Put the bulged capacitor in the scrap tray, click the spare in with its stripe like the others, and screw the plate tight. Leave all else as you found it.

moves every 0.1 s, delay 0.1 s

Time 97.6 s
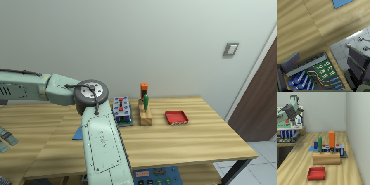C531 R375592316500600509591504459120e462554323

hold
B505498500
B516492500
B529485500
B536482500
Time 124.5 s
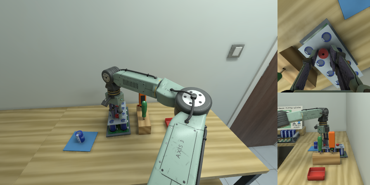C531 R467617374500600500426500567035e537558318

R500500500500554500500
R500500500500554500500
R500500500500555500500e500497499
R500500499500551500482
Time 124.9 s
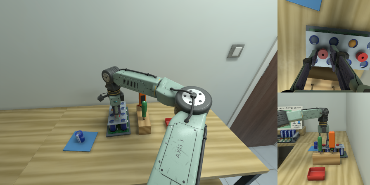C531 R467617374500600500489500599035e537557317

R500500500500532500500
R500500500500514500500
hold
R500500501501501500500
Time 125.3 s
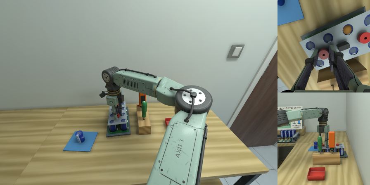C531 R467617374500600499529501596027e537557317

hold
hold
hold
hold
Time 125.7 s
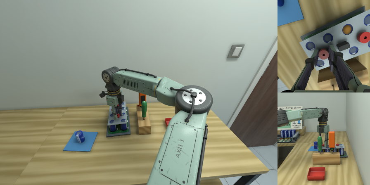C531 R467617374500600500529500596026e537556317

R500500501500477500500
R500500501500454500500
R500500501500446500500
R500500502500444500500e502512503
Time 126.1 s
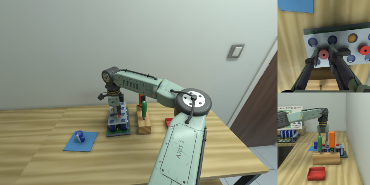C531 R467617374500600500487500599026e538560318

R500500502500444500500
R500500502500445500500e500509503
R500500502500445500500
R500500502500445500500
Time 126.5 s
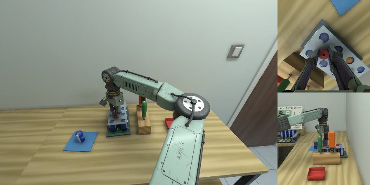C531 R467617374500600500419500559026e538564319

R500500502500444500500e500511503
R500500502500445500500
R500500502500444500500e499506502
R499500502500444500500
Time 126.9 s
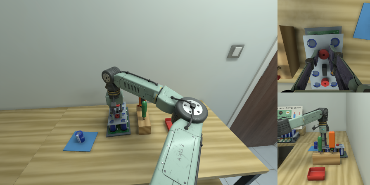C531 R467617374500600500402500482026e539569320

R499500502501444500500e499506502
R499500502501445501500
R499500502500445501500e499506502
R499500502500445500500
